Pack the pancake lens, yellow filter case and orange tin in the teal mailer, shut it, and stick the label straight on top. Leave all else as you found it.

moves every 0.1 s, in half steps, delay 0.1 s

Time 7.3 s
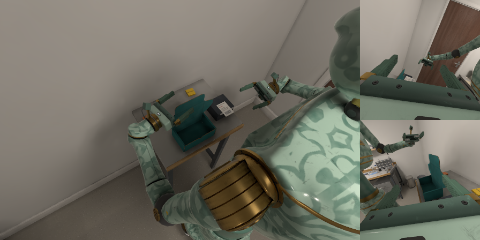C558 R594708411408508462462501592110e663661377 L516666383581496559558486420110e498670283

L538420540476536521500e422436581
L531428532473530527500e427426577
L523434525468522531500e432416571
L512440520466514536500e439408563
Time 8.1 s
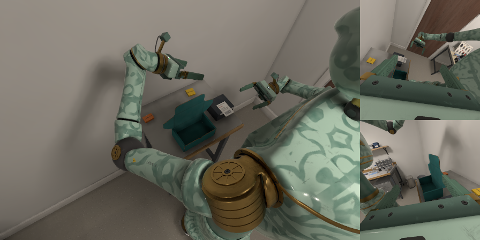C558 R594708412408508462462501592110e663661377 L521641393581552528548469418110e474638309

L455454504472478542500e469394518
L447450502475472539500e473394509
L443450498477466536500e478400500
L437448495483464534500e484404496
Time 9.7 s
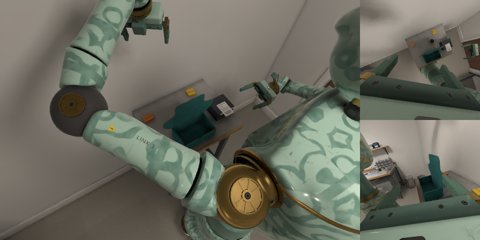C558 R594708411408508462462501592110e663661377 L482605388502594534600500494110e463578304

hold
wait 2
L501500498
R500498500500500500465 L501500498500500500465
R500484500501500498500
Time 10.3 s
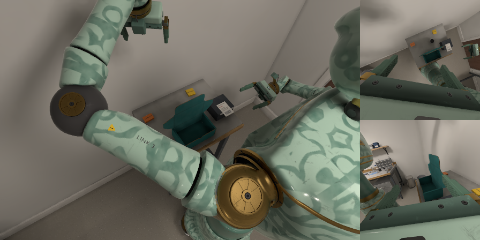C558 R594708411408508462462501592110e663661377 L482605388502594534600500494110e463578304

R500464500500502496500
R501438498499504493500
R501416498500506491500
R503402499500506491500
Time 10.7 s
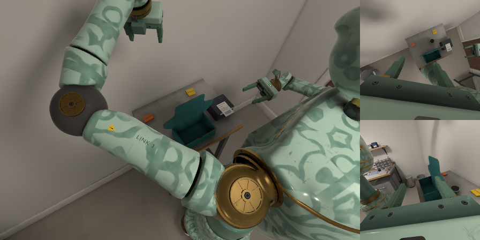C558 R594701412408511463463502593075e670660374 L482605388502594534600500494075e463578304

R503400499499506488500
R500398500499508488500e551464488
R500396500498508490500e544464493
R500396500498506490500e539460502
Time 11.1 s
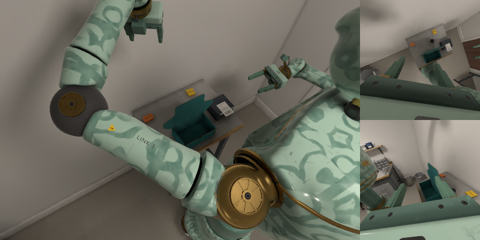C558 R594677412407520469470506595075e686650370 L482605388502594534600500494075e463578304

R500396500501506489500e535456507
R502396501501506489500
R502398501499506488500
R500400500499508488500
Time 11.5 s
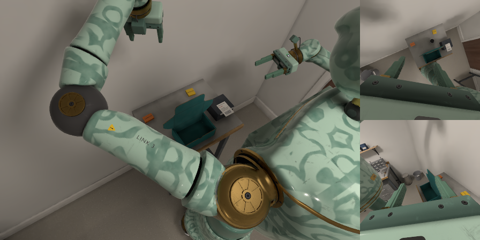C558 R594654413408528474475508597075e693639373 L482605388502594534600500494075e463578304

R500400500498508490500
R502398501498506490500
R502398501499506488500
R491400504501510485500
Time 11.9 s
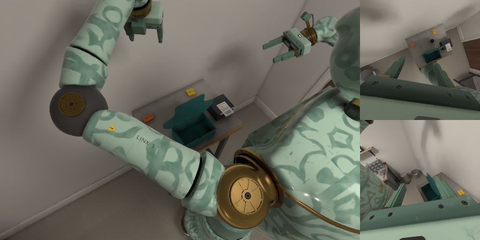C558 R595635413409535478480510598075e696630376 L482605388502594534600500494075e463578304

R480406508501512480500
R475428510501512480500e499392538
R480458512499510484500e490430529
R484474514500510487500e476492530
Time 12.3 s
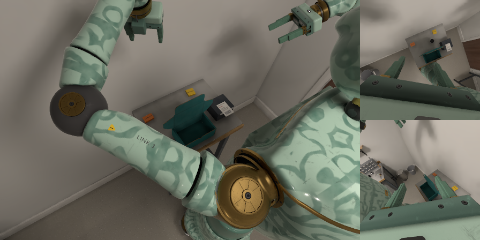C558 R591616415413548485489512599075e697609384 L482605388502594534600500494075e463578304

R482478513500510487500
R478478511500508487500
R473476513501510485500e438528551
R452476523500516473500e404520572
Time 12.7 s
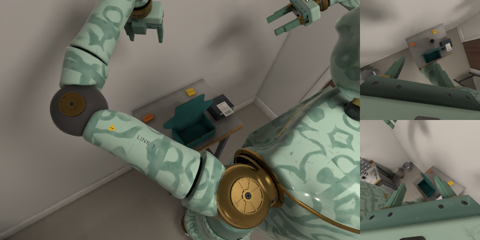C558 R587611417418556491498513599075e690611392 L483605388502594534600500494075e463578304

R432478532501522462500e375486586
R415482539503528454500e367444580
R412490540502530452500
R417490538501528454500
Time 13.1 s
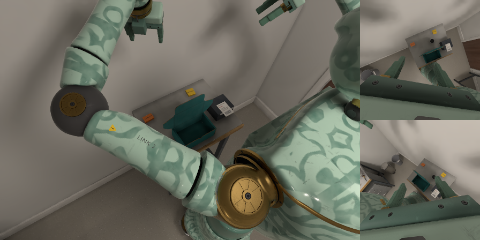C558 R574607424435576502516511598075e666608408 L482605388502594534600500494075e464578304

R424492535502526456500
R441494528504522466500
R459496519503516477500
R479498510502508487500
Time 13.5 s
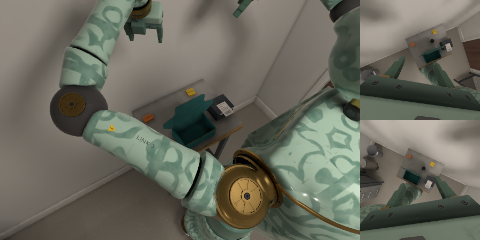C558 R556605432465593513538502593075e636589414 L482605388502594534600500494075e464578304

R495500504
hold
hold
hold
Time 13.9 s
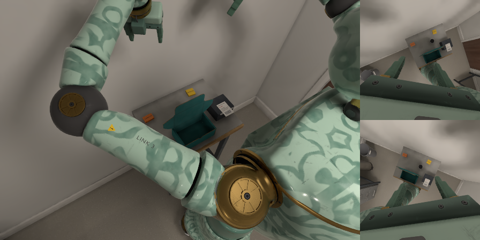C558 R555605433469594514540500592075e635588414 L482605388502594534600500494075e464578304

hold
R499500497
R499500497
L501498498
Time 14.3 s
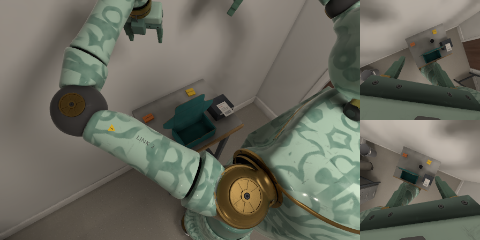C558 R554605433468594514540500592075e635588414 L482605388502594534600500494075e464578304

hold
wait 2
R500502500 L501502498
R500508500e500504500 L501508498e498506499
R501516498498500499500e503508499 L500518500e498514499
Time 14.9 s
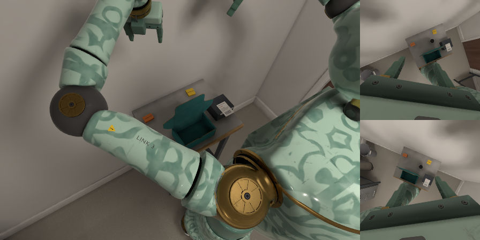C558 R554606433468594514540500592075e635588414 L482606388502594534600500494075e463578304

R501524498e503514499 L500526500e500524500
R500530500e504524500 L500530500e500530500
R500536500e504530500 L501536498e498536499
R501542498e506534501 L501542498e498540499
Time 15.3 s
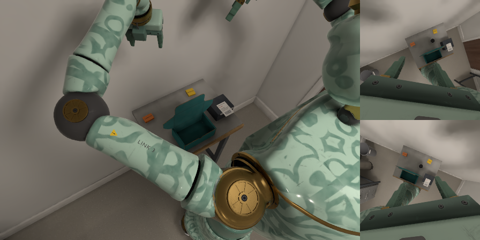C558 R554611433469594513540500592075e635592414 L482611388502594534600500494075e463583304

R501550498e505542503 L501550498e496546500
R500546500e505540503 L500546500e496542500
R500540500e504536502 L500540500e497538501
R501542498e504538502 L501540498e497540501
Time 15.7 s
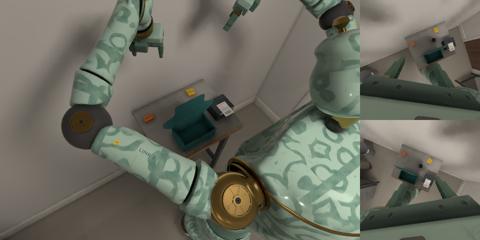C558 R554621433469594513540500592075e636600414 L482621388502594534600500494075e462592304

R503540499e503538504 L501542498e497542501
R500540500e501538503 L500540500e497542501
R500542500e501540503 L500540500e496542503
R501544498e502542505 L500542500e496544503
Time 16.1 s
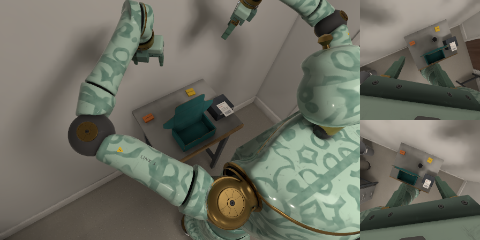C558 R554630433469594513540500592075e637608415 L482630388502594534600500494075e462601304

R501538498e500538504 L500540500e496540503
R500540500e500538504 L501542498e495542502
R500536500e500536504 L501538498e495538502
R501532498e501532503 L501532498e496534503
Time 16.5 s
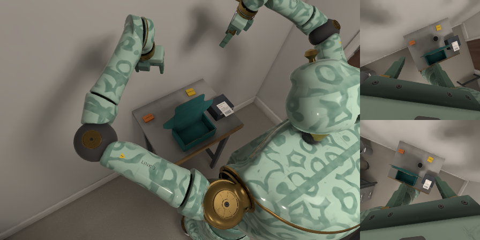C558 R554639433469594513540500592075e637617416 L482639389502594534600500494075e461610304

R501538498e502536505 L500536500e496538503
R500542500e502540505 L501542498e495542502
R500540500e499540506 L500540500e495542502
R500542500e501540507 L500542500e495542502
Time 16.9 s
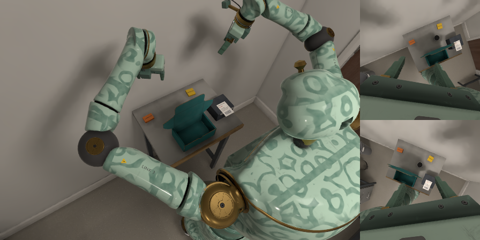C558 R554649433469594513540500592075e637627417 L482649388502594534600500494075e459621305

R501542498e501540507 L501540498e494542504
R501536498e499536506 L501536498e495538504
R501536498e499538506 L500538500e495540504
R502544501e500544509 L500544500e493546505
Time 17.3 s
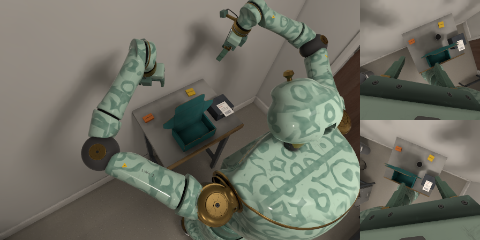C558 R554656433469594513540500592075e638633418 L482656389502594534600500494075e458627305

R500542500e501540507 L500542500e493544505
R500542500e500540509 L501540498e493542505
R501538498e500538509 L501538498e493540505
R501534498e501534507 L501536498e494536504
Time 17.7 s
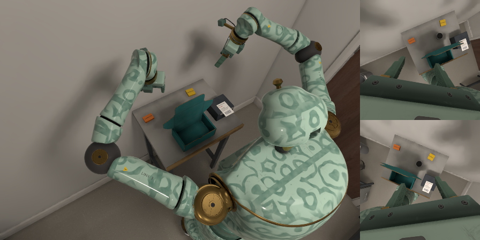C558 R554666433469594513540500592075e638642420 L482666389502594534600500494075e457637306

R501536498e500538509 L501538498e493540505
R501540498e499542511 L501540498e493542505
R500544500e499542511 L500542500e491544504
R501544498e499544511 L501544498e490548506
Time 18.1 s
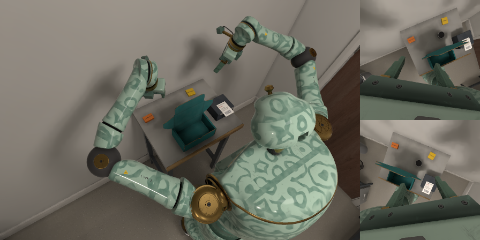C558 R554674433469594513540500592075e638651422 L482674389502594534600500494075e455646307

R503542499e499544511 L501542498e490546506
R503534499e500536509 L501534498e493538505
R501538498e499536511 L501536498e492540507
R501540498e499540511 L501540498e490544506
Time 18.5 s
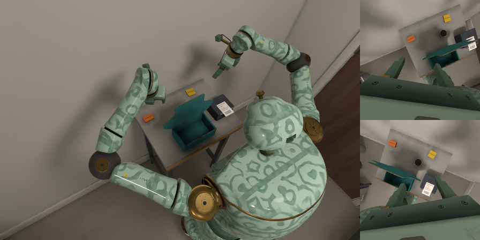C558 R554683433469594513540500592075e638660424 L482683389502594534600500494075e453655308

R500538500e499538511 L500538500e490540506
R501530498e497532510 L501530498e492536507
R502522496e497528510 L502524496e492532507
R502514496e499518506 L501516498e494520504
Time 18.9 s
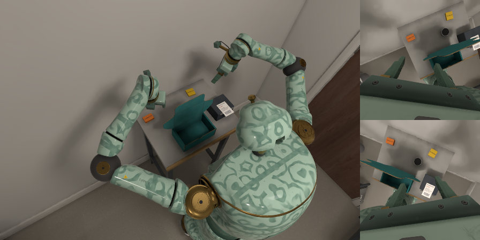C558 R554691433469594513540500592075e638668426 L482691389502594534600500494075e451664309

R501506498 L501506498e497510501
Le499504502
hold
hold
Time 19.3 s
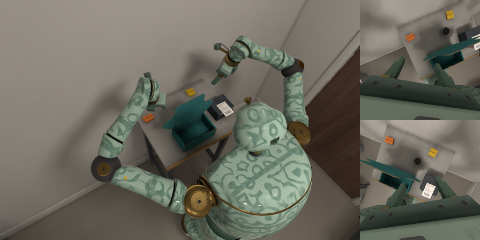C558 R554692433468594513540500592075e638670427 L482693388502594534600500494075e450667309

hold
R501500498 L501500498
R499506502500502500500
R491520513500508500500
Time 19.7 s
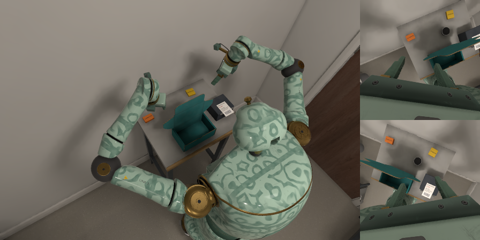C558 R554693433469594513540500592075e638670427 L482693388502594534600500494075e450667309

R482540527500516500500
R472562542502522501500
R467576551502528501500
R465582556502532501500
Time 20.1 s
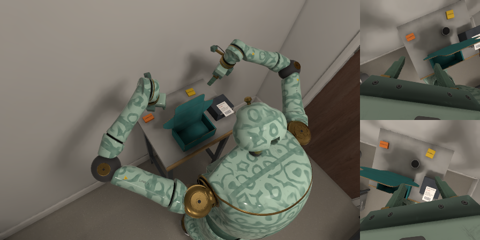C558 R551701439470594517549500587075e635674428 L482693388502594534600500494075e450667309

R462582557502532501500
R462584557502532501500
R462586557502532501500
R462584557502532501500
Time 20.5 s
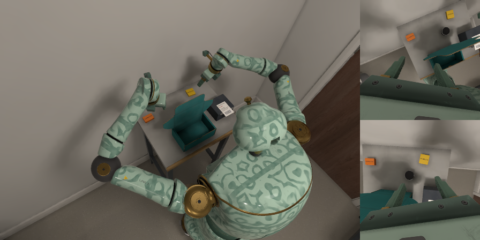C558 R543719451475594524568500573075e627683430 L482693388502594534600500494075e450667309

R462584557502534501500
R464584558502532501500
R465580554502530501500
R470566545504526502500
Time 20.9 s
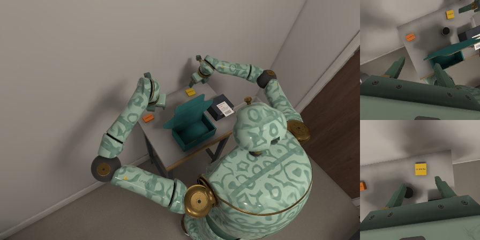C558 R534740465482594529585499553075e612694429 L482693388502594534600500494075e450667309

R479548532504520502500
R490522515
hold
hold
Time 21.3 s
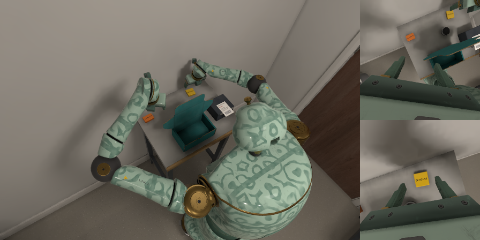C558 R530749470486594532590499543075e607697427 L482693388502594534600500494075e450667309

hold
hold
hold
R502496501
hold
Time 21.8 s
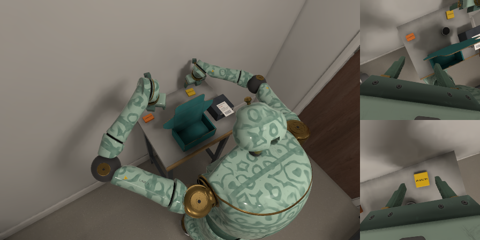C558 R530748470485593533590499543075e607697427 L482693388502594534600500494075e450667309

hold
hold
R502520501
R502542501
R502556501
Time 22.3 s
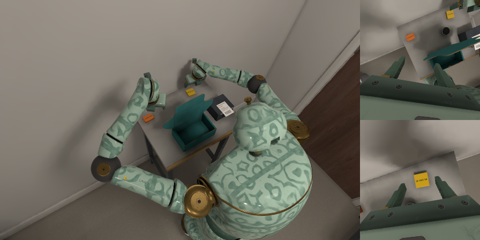C558 R531751471485593533590499543075e607700427 L482693388502594534600500494075e450667309

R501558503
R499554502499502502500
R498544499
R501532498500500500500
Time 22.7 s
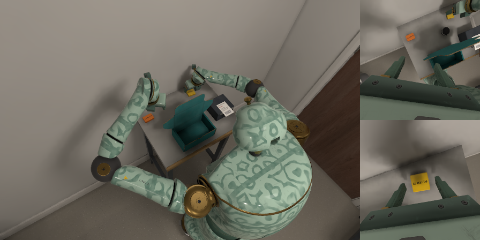C558 R530762471485593532591500542075e606705426 L482693388502594534600500494075e450667309

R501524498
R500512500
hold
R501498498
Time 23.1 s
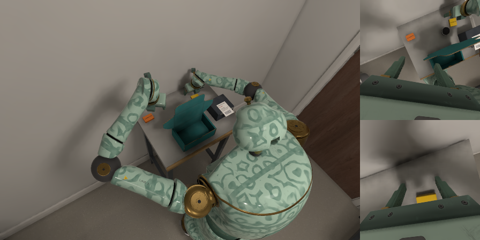C558 R530768471485593532591500542075e605708425 L482693388502594534600500494075e450667309

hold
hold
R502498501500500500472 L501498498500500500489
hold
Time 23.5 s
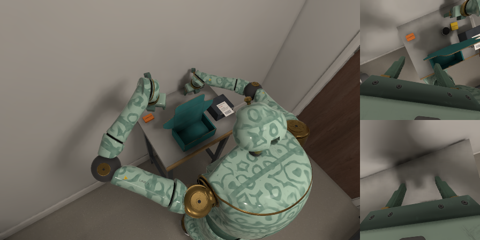C558 R530767471485593532591500542073e605708425 L482693388502594534600500494075e450667309

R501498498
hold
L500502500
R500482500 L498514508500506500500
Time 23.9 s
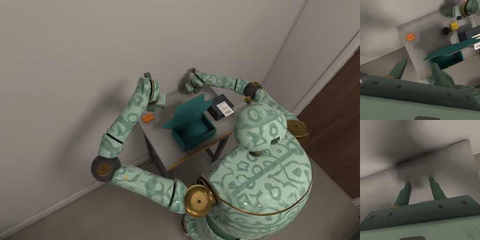C558 R530767471485593532591500542047e605708425 L482693388502594534600500494064e450667309

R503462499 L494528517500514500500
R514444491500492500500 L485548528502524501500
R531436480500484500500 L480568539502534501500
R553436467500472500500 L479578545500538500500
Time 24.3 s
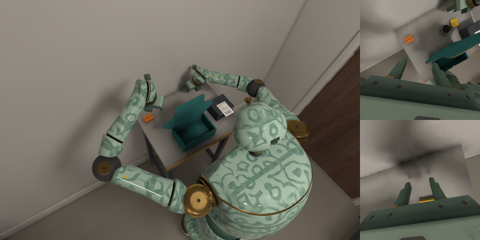C558 R532759470484593532589500546047e608704427 L480701393507594534598500481064e450671311

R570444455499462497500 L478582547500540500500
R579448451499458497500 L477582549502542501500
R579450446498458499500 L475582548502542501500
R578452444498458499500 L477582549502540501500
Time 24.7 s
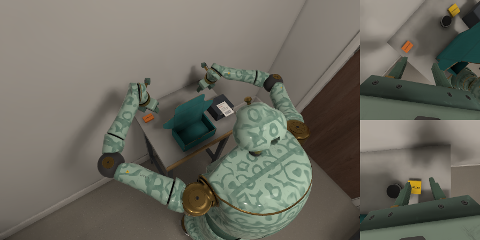C558 R547746461476593527573499568047e628698430 L475719404517594530588500452064e450680317

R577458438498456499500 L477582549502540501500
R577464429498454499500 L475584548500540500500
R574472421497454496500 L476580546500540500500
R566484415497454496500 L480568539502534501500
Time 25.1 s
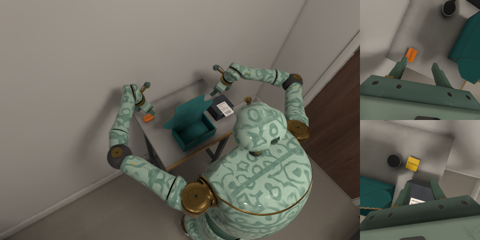C558 R565737445469594517544498590047e653693425 L469739415526594522567499425064e456689330

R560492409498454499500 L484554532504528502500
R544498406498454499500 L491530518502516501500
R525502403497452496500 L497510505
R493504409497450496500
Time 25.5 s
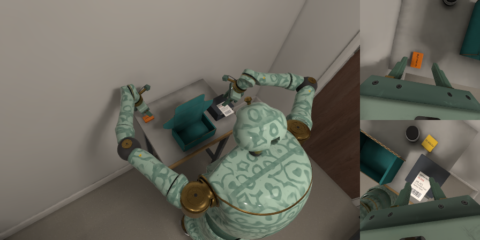C558 R574736428466594507516498599047e664692420 L467747419529594519556500417064e461693337

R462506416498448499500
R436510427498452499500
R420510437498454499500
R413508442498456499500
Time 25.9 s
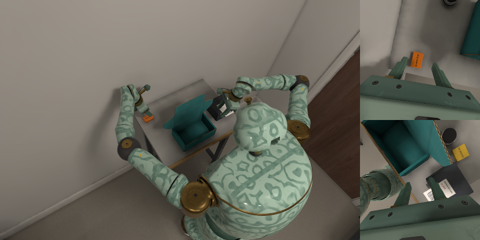C558 R564738411467594494480499598047e656693424 L467747419529594519556500417064e461693337

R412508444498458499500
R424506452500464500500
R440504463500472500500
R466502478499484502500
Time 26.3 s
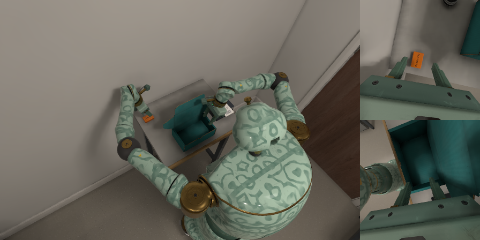C558 R547740400472595485452500588047e633694430 L466747419529594519556500417064e461693337

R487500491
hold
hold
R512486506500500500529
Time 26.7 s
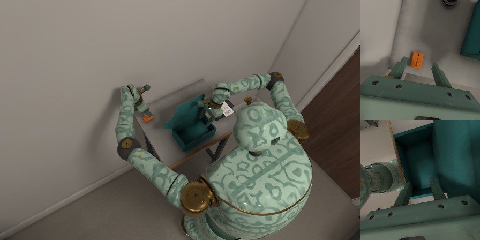C558 R543740398472594483448500586047e628695430 L466747419529594519556500417064e461693337

R526472515
R542454524502502501500
R554442530500504500500
R560434536
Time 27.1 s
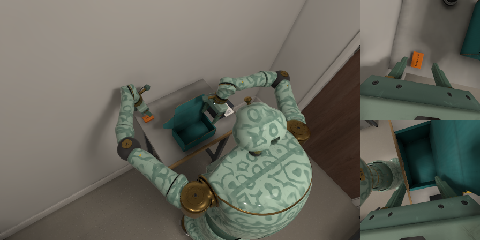C558 R550733402471594484449499586076e633692430 L466747419529594519556500417064e461693337

R561432538500502500500
R555430546500504500500
R545434557
R522446572500504500500
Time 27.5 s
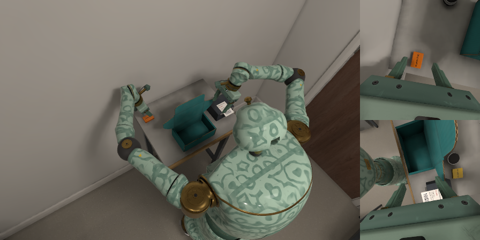C558 R563717413471594484452499587076e649683426 L466747419529594520556500417064e461693337

R496460586500504500500
R472480589500504500500
R455496587
R446516583500504500500
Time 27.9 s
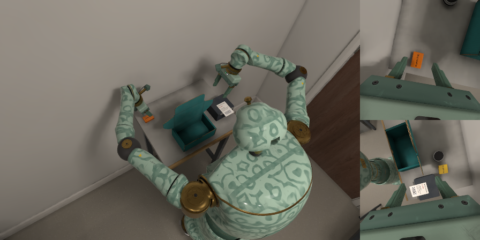C558 R560712430470594484454500589076e647680427 L466747419529594520556500417064e461693337

R445532577
R448552570502504501500
R452566559
R458580546502504501500
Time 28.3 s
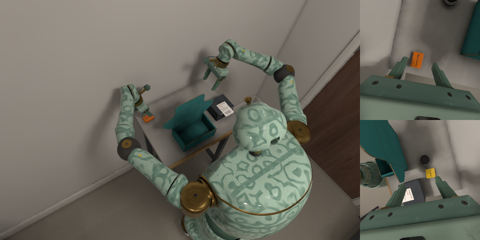C558 R549720446470594484455501590076e634681429 L466747419529594519556500417064e461693337

R461588536502504501500
R463592533502504501500
R465590529502504501500
R471576526502504501500
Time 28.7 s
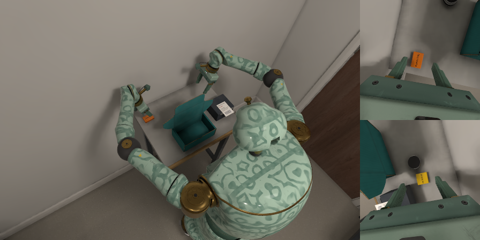C558 R541738454469594485458501591076e625690430 L466747419529594519556500417064e461693337

R477560519
R488534510
hold
R500500500
